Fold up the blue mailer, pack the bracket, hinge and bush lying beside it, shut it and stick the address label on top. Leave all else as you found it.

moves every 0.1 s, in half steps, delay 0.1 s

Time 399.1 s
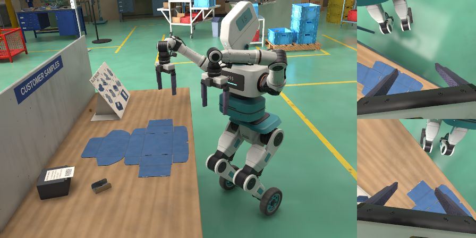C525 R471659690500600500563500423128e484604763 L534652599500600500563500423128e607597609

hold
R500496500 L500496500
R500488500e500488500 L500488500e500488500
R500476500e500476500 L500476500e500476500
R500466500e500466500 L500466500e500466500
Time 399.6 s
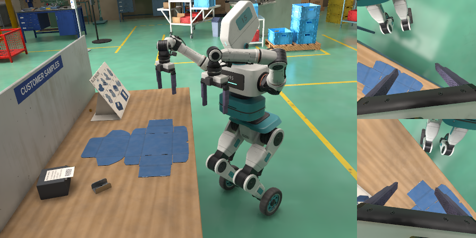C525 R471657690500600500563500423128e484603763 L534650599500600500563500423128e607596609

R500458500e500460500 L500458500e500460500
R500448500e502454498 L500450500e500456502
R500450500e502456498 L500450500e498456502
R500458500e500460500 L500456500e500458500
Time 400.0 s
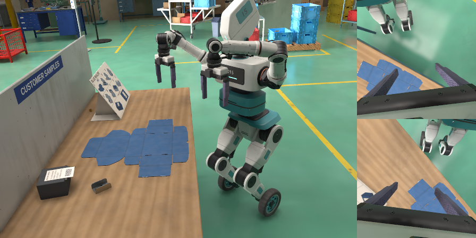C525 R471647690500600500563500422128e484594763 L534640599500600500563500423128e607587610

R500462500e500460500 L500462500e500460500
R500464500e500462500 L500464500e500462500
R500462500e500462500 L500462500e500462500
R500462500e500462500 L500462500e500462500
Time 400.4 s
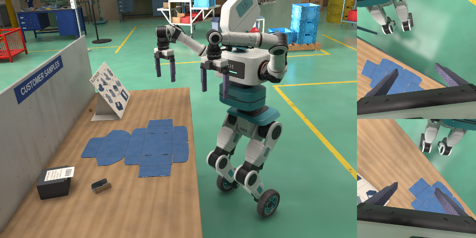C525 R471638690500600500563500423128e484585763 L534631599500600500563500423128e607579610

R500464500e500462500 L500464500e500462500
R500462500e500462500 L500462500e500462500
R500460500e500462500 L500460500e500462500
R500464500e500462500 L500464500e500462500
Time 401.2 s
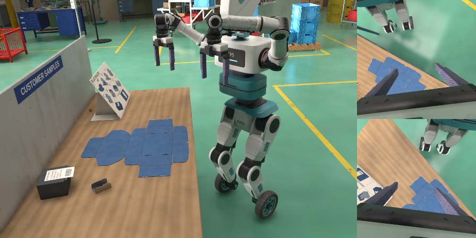C525 R471621690500600500563500422128e484568763 L534614599500600500563500423128e607561610

R500464500e498462500 L500464500e500460498
R500468500e498462502 L500468500e502462498
R500476500e498468502 L500476500e502468498
Re500484502
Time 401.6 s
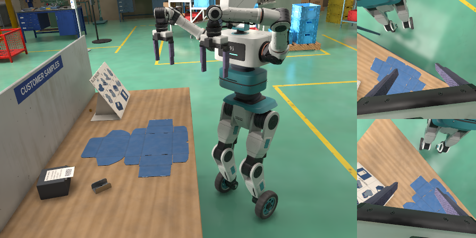C525 R471613690500600500563500423128e484560763 L534606600500600500563500423128e607553610

hold
hold
hold
hold
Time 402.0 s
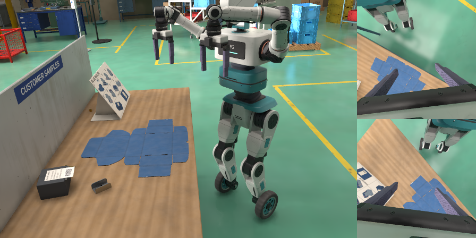C525 R471613690500600500563500422128e484558763 L534606599500600500564500423128e607551609

R500498500 L500498500
B495500506
B483500521
R504498500 B468499538
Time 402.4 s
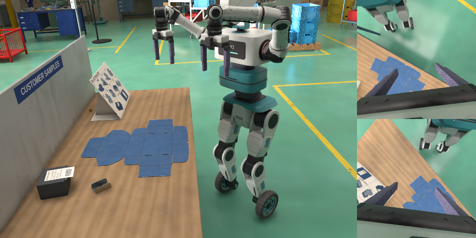C525 R472613689501600500564500423128e484557763 L536606599501600500565499424128e608551610

L510496503 B455498552
R506496500 L508496503 B448497560
R502498500 B447497562
B452497558
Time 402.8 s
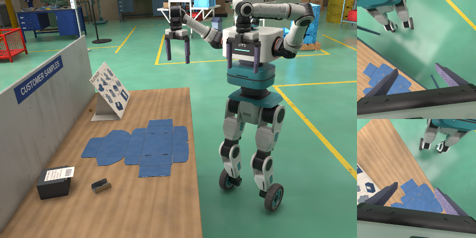C525 R494613683500600500576500435128e492557758 L572606606500600500576500435128e637551625

B461498547
B474499532
R494502500 B489500514
L492502495 B504500507
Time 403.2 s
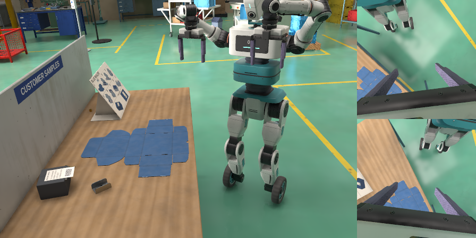C525 R511612682500600500584500445128e501557755 L598605614500600499584500445128e664551645

B515500513
B524500526
L504502498 B532501537
B540502547
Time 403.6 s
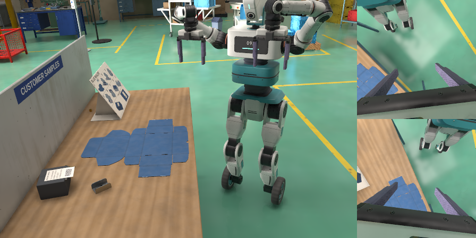C525 R510613669500600500586500450128e497558745 L601605607500600500587499450128e665551643

R500502496 B548503556
L500502496 B554503564
R502500496 L502502496 B559504569
B562504573
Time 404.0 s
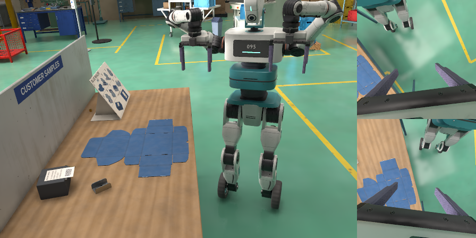C525 R515613631500600500594500466128e489558707 L616606586500600500594500466128e672551634

B565505576
B566505577
B565505576
B562504574
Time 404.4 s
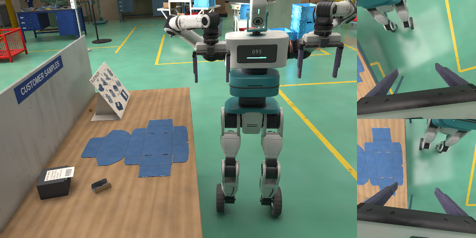C525 R532613584500600500599500489128e490557652 L640606564500600500599500489128e684551623

B559504569
B554503563
B547503556
B540502548
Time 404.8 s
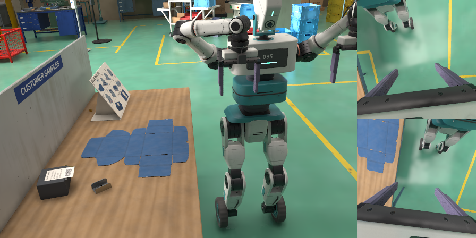C525 R556613547500600501600500510128e501557603 L666606549500600500599500510128e697551617

B532501538
L498498502 B523500527
R496500502 B513500515
R494498503 L496498502
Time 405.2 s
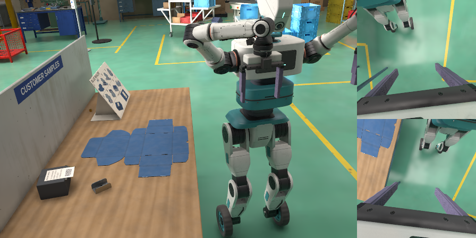C525 R571613530500600501598500520128e512557577 L680606544500600500598500520128e705551614

R496498504 B501500496
B502500490
B504500484
B505500477
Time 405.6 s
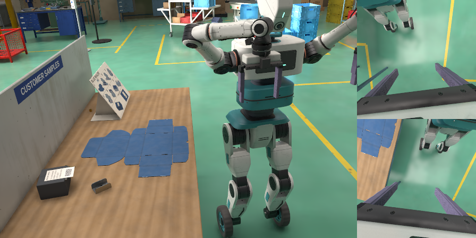C525 R569612531500600500598500519128e511558576 L678605542500600500598500519128e705551612

B506500471
R498500502 L498498500 B508500466
B509500460
B510499454
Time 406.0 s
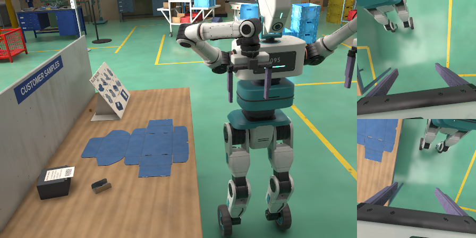C525 R559613531500600500599500511128e505558581 L670605534500600500599500511128e701551601

L498500500 B510499449
B511499445
B512500440
R500500500 B514500436
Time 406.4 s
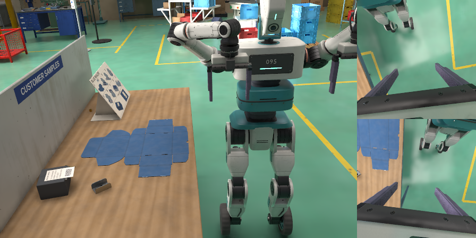C525 R539613536500600500600500493128e496558593 L648605519500600500600500493128e692551582

R498500500 B514499432
L498500500 B515499429
R498500502 B515499426
B516499423
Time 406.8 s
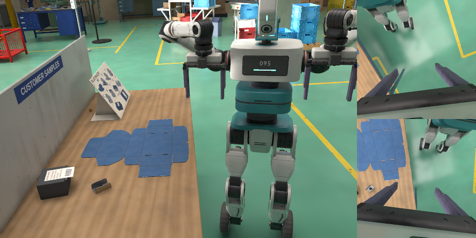C525 R516613545500600500596500472128e486558610 L618605506501600500596499472128e676551558

B517498420
B517499418
B517499418
B517499417
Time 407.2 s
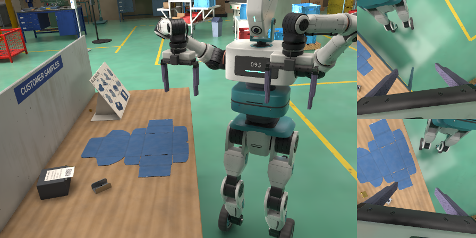C525 R492613562500600500586500449128e479558632 L582605499501600500586499449128e651551536

L500500500 B517498417
B517498416
B517499417
B517499418
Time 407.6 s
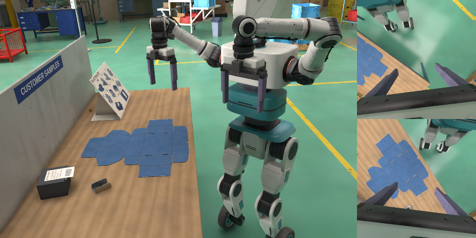C525 R473613586500600500570500429128e478558657 L543605501501600500570499429128e620551520

B517499420
B516499422
B516499424
B515499427
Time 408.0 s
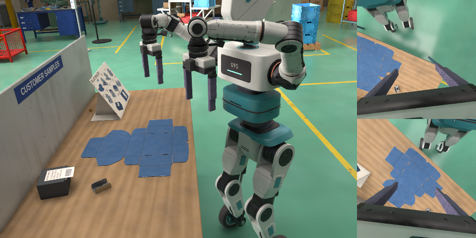C525 R461613612500600500551500414128e484558680 L509606513501600500551499414128e587551512

B514499431
B514499434
L502500500 B513499438
B512499442
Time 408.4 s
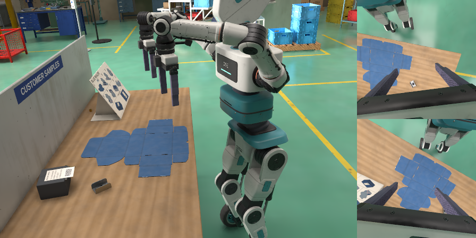C525 R456613636500600500531500405128e493558698 L482605529500600500532499405128e557551512

B511499447
B510500452
L500500498 B508500458
R500500498 B507500464
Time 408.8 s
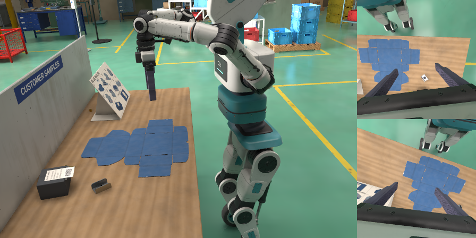C525 R456613655500600500516500401128e502558711 L464606545500600499516499401128e535551517

B507500469
B506500474
L500500498 B504500481
R500498498 B502500487
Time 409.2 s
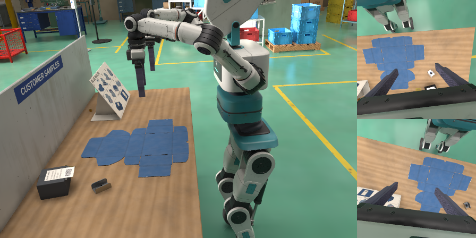C525 R457613665500600500507500400128e509558717 L455606555500600499507499400128e522551521

B501500493
R500500498
hold
hold
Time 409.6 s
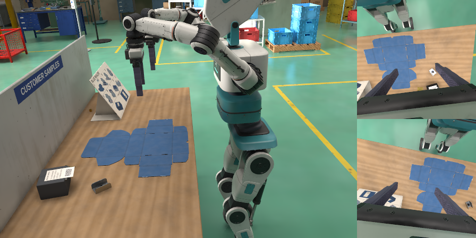C525 R457613667500600500505500400128e511558719 L454605557500600500505500400128e519551522

hold
hold
R503520492489528487460 L496528504522478500460
R503538482478554476460 L489554509542454497460
R502546476472564470460 L487562513553444494460e511566417
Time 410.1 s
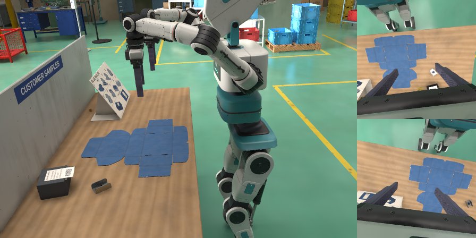C525 R458614667504600496497497400128e510559719 L454607558500600506512506401128e520552519

R502546476473564468500 L489554517555444492460
R504544476473562468460e496536524 L490542519553446490460
R502540474473560468460e500536526 L490532519549450488460
R500540472471560465460e503540532 L490526521547450486460
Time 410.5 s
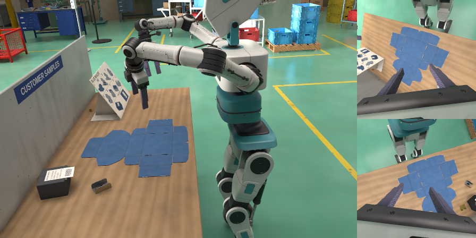C525 R458624661519594471448484416088e507567723 L451620561494590543551540424080e524566502

R498542472471562464460 L488522519547450484460
R496540474471560464460 L489518517550450480460
R496534474471556464460 L487514517550448478500
R496532474471556462460 L485508513550448478500
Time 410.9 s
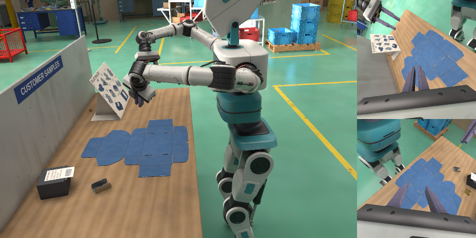C525 R458633655523578441413489452049e508576731 L449625566483570569579552468000e531578492

R494532475469558459460 L485506511550448476500
R492530479469558459460 L485504507550450476500
R491528481469556459460 L484502505548452476500
R491524485471554460473 L484498499548450474500
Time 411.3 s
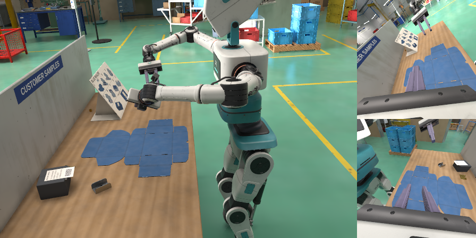C525 R456640649512556418401513494027e514587739 L445627568463546581590538520000e540588485

R491520489473552460500 L486498497548450472500
R491518491473554460500 L486500495546450472500
R490518495473556458500 L487500493546448472500
R490516499476556456500 L489500491544448472500
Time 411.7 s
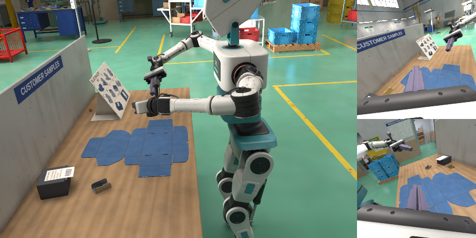C525 R454645647490536407415545527000e522596746 L442626568440527575579504561000e548595482

R488514501478554456500 L493502491541448469500
R488512503478554454500 L493500491539446469500e494482503
R490510505480550454500 L493502489533450471500e486494505
R496508504488532471500 L497508492518470479500e486502505
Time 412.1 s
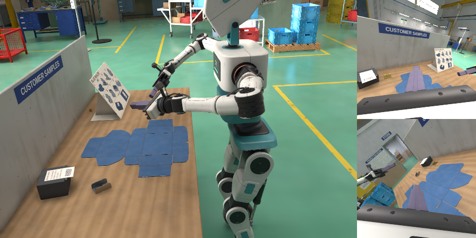C525 R452648647462528412453576545000e531601750 L440626566419522554545465582000e550594481

hold
L500500498500498500500
hold
hold
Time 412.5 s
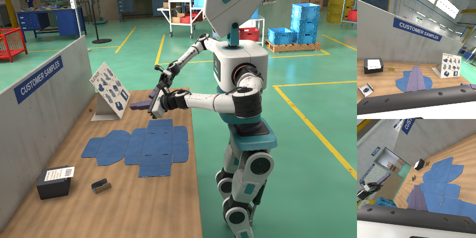C525 R452649647453529417470583546000e534601751 L440627565414526544530455584000e548594482

hold
hold
R496502502494522479500 L497502494515476485500e479498506
R492506503485544457500 L495508488530452472500
R494508505484552449500 L499516486537442469500
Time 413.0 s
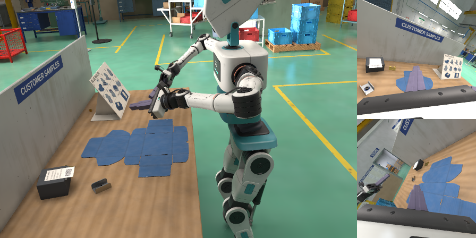C525 R451650647450531419478586546000e534601751 L440627564412527539522450584000e547594482

R494508505484552447500e488488495 L501518484539440469500
R495510508482552446500e484496495 L507520483538442471500
R501516510482552446500 L515522483538442473500
R501516514482554450500 L523526484540440475500
